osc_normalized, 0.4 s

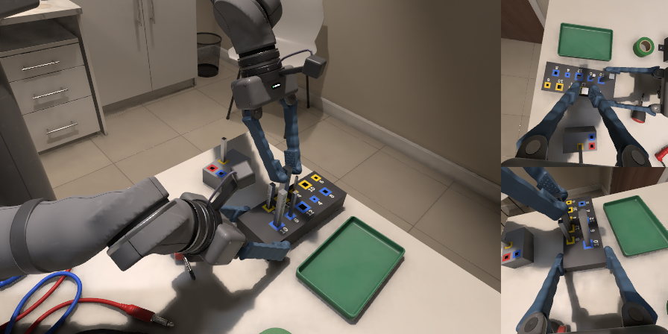R 669 -88 25, 39 66 -64, 86 -51 0, 80. L 684 -9 101, 41 -24 -88, -50 -86 0, 19. Camera 735 -448 465, -19 75 -64, 95 30 7

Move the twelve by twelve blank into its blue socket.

[0.000, 0.000, 0.000, 0.000, 0.000, 0.000, -0.13, 0.000, 0.000, 0.000, 0.000, 0.000, 0.000, 1.00]
